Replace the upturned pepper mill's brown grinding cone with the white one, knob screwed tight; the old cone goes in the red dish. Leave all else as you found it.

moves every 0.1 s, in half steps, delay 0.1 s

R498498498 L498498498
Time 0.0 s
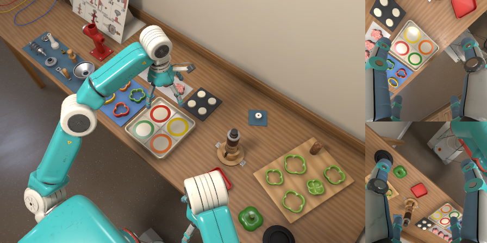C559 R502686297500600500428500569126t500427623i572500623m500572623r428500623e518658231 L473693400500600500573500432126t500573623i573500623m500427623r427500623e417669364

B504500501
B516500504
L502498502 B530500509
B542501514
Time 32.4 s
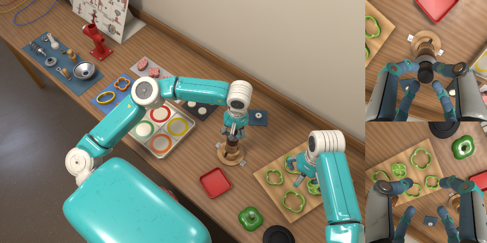C559 R579725340500600500422500563058t500465623i536500623m500536623r464500623e573680268 L530737387500600499409500459031t500522623i523500623m500478623r478500623e460695399

L498498498502548500500t500495500i496500500m500504500r505500500
L498496500500514500500t500495500i496500500m500504500r505500500
Lt500495500i496500500m500505500r505500500
L500498498t500499500i499500500m500501500r501500500
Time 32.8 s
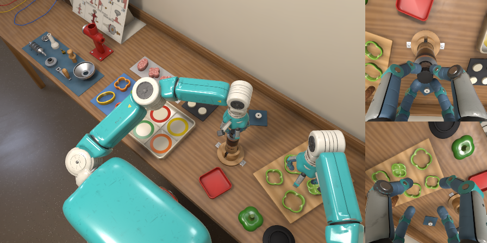C559 R579725340500600500422500563058t500465623i536500623m500536623r464500623e573680268 L530737387500600500401500489023t500516624i519500623m500481623r483500624e460696399

L500498498500482500500t500495497i494500497m500507497r507500496
L500498498500442500500t500491495i489500495m500512494r513500494
L500498498500408500500t500488494i485500493m500516492r516500492
L500496498500396500500t500489494i486500493e496484494
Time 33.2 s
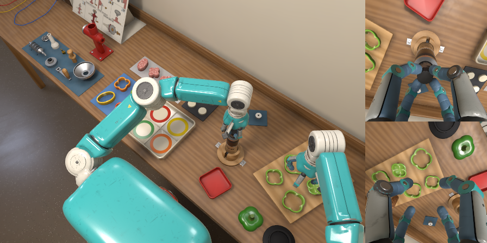C559 R579725340500600500422500563058t500465623i536500623m500536623r464500623e573680268 L530737387500600499408499461020t500515623i518500623m500482623r484500623e460696399

L500496498500394500500r514500493
L500496498500394500500
L498496498500394500500t500490495
L498496498500394500500
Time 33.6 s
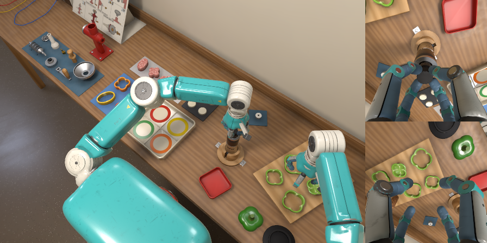C559 R579725340500600500422500563058t500465623i536500623m500536623r464500623e573680268 L530737387500600499463499407020t500515623i517500623m500482623r484500623e460693398

L498496500500394502500e497482488
L498496500500394502500
L500496498500394500500
L498496500500394500500
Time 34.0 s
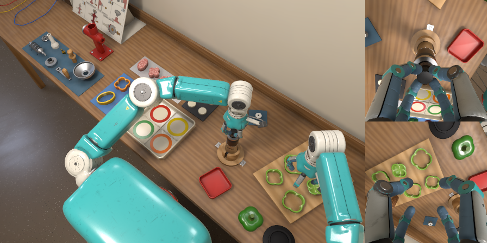C559 R579725340500600500422500563058t500465623i536500623m500536623r464500623e573680268 L530737387500600499542500409020t500515623i517500623m500482623r484500623e459689396

L498496500500394500500
L498496498500394500500
L498496498500394502500
L498496498500396502500e501482482
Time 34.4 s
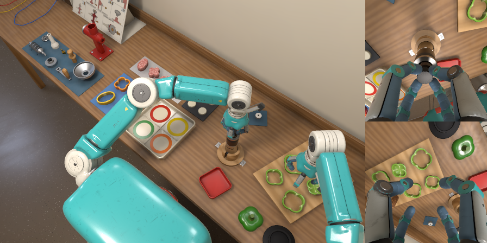C559 R579725340500600500422500563058t500465623i536500623m500536623r464500623e573680268 L530737387500600499594500467020t500515623i517500623m500482623r484500623e458687394

L500496498502396500500
L498496498502394500500
L498496498500394500500
L498496498500394500500
